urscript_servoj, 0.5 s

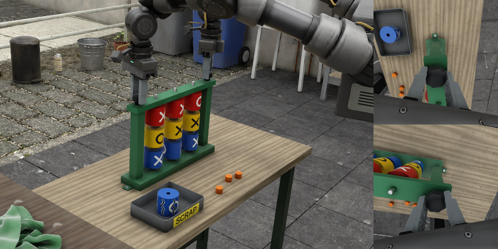R joints 113 1 -114 80 -70 27 -17, 561 -42 278, 0 0 -100, 10 -99 0, 29. L joints 114 16 -133 64 -67 36 13, 655 273 276, 0 0 -100, 84 -55 0, 29. Torso joints 730. Base. Camera 56 1536 783, 31 -87 -38, -93 -36 6
servoj([1.9736, 0.0175, -1.9964, 1.4017, -1.2237, 0.4671, -0.2919]) # right
rq_move(187) # right
servoj([1.9814, 0.2806, -2.3209, 1.1152, -1.1625, 0.6222, 0.2353]) # left
rq_move(187) # left
set_torso([0.730])
set_base([0.000, 0.000, 0.0000])

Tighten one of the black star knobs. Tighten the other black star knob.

servoj([1.9680, 0.0223, -1.9829, 1.4052, -1.2361, 0.4560, 0.8136]) # right
rq_move(213) # right
servoj([1.9823, 0.2709, -2.3345, 1.1059, -1.1592, 0.6321, -0.8828]) # left
rq_move(213) # left
